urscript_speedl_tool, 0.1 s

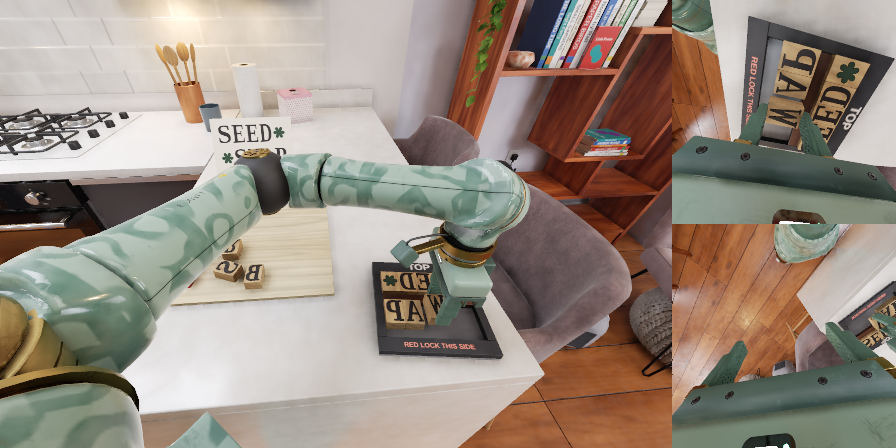R 336 179 2, 0 100 0, -83 0 56, 110. L 169 379 256, 0 100 0, 4 0 100, 45. Base. Head 34 39. Camera 434, 0 63 77, 100 0 0

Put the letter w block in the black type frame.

speedl(in_tool([0.000, 0.000, 0.000, 0.00, 0.00, 0.00]), a=5) # right
rq_move(0) # right
speedl(in_tool([0.006, -0.006, 0.058, 0.00, 0.00, 0.00]), a=5) # left
rq_move(174) # left
set_base([0.000, 0.000, 0.00])
set_head([0.00, 0.00])
